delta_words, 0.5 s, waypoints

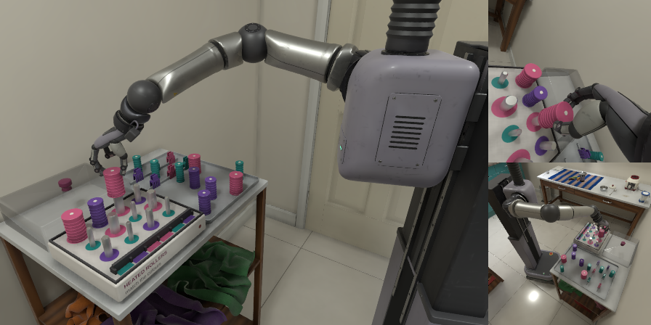R -308 353 656, 0 100 1, -100 0 6, 35, tips 13 16 104, 20 63 105, 6 64 105, -8 36 47. Base. Camera 521, 0 45 89, 100 -1 0

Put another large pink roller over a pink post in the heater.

R down 13 near 1 tipnear 1 close 15t501516497i499492499m500491498r500500500 B500500500
